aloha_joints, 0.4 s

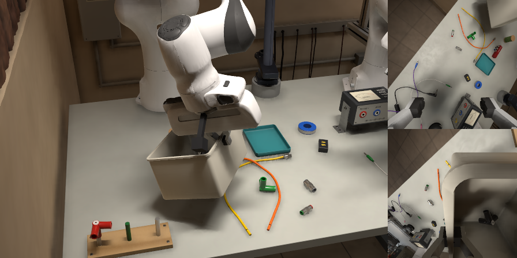R joints 15 10 -2 128 31 42 -170, 587 -194 199, -1 35 -94, -35 -88 -32, 3. L joints -87 59 104 139 -43 55 -176, 520 221 300, 5 -43 -90, -64 -70 30, 80. Camera 1402 -259 759, -84 0 -55, 1 100 -1
[-1.525, 1.032, 1.810, 2.420, -0.745, 0.952, -3.064, 1.00, 0.265, 0.180, -0.027, 2.229, 0.544, 0.735, -2.961, 0.04]

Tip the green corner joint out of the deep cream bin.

[-1.525, 1.032, 1.810, 2.420, -0.745, 0.952, -3.064, 1.00, 0.312, 0.243, -0.107, 2.184, 0.276, 0.846, -2.860, 0.00]
